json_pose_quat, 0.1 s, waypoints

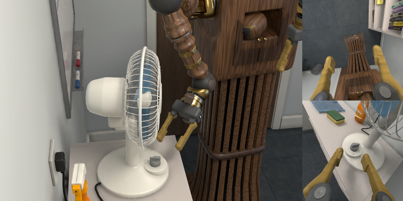R 444 -424 1043, 54 -67 -51, -77 -64 3, 50. L 429 -34 1230, 0 0 -100, 0 -100 0, 100. Camera 1419 -741 1871, -80 21 -56, 26 96 -1
{"right": {"position": [0.444, -0.424, 1.043], "rotation": [0.222, 0.787, -0.364, 0.445], "gripper": 0.050}, "left": {"position": [0.429, -0.034, 1.230], "rotation": [0.001, -1.000, 0.000, 0.001], "gripper": 0.100}}

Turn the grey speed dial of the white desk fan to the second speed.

{"right": {"position": [0.446, -0.437, 1.040], "rotation": [0.207, 0.789, -0.357, 0.455]}, "left": {"position": [0.430, -0.034, 1.231]}}
